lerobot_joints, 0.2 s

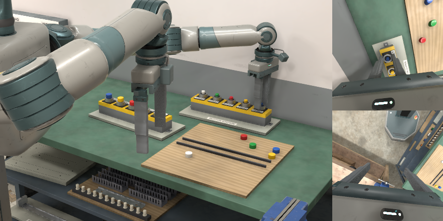R joints 113 39 -87 115 -66 98 -102, 495 -166 311, 0 0 -100, 0 100 0, 128. L joints 75 55 -63 50 75 -95 144, 664 656 80, 0 -1 -100, -46 -89 1, 32. Torso joints 708. Base. Camera 807 -1221 820, -24 89 -38, 97 25 0
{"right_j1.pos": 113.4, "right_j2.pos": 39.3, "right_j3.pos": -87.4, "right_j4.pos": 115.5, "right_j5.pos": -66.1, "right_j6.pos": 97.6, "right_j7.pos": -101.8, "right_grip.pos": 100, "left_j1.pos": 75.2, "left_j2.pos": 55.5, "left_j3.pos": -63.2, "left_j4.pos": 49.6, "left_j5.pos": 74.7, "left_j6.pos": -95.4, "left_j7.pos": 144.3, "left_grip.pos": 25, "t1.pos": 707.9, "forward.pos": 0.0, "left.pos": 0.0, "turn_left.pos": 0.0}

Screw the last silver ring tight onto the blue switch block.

{"right_j1.pos": 113.4, "right_j2.pos": 39.3, "right_j3.pos": -87.4, "right_j4.pos": 115.5, "right_j5.pos": -66.1, "right_j6.pos": 97.6, "right_j7.pos": -101.8, "right_grip.pos": 100, "left_j1.pos": 75.1, "left_j2.pos": 55.8, "left_j3.pos": -63.2, "left_j4.pos": 50.2, "left_j5.pos": 74.7, "left_j6.pos": -95.2, "left_j7.pos": 144.6, "left_grip.pos": 0, "t1.pos": 707.9, "forward.pos": 0.0, "left.pos": -0.1, "turn_left.pos": 0.0}
